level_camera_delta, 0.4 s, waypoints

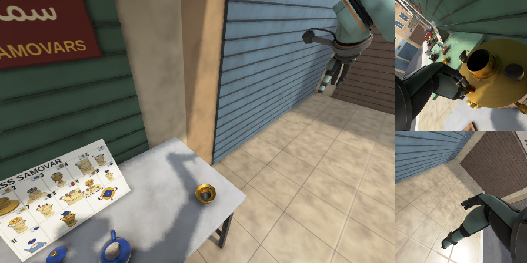R 385 167 453, 0 100 0, 81 -1 59, 81, tips 13 -10 103, 18 89 104, 3 90 105. L -783 496 36, 1 100 0, 83 -1 56, 0, tips 12 -33 104, 20 -47 105, 5 -44 103. Base. Camera 744, 0 60 80, 100 -1 0

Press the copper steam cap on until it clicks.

R501501500t500500500 L501512500500500500505t500503500i500498499m500497500 B500500500
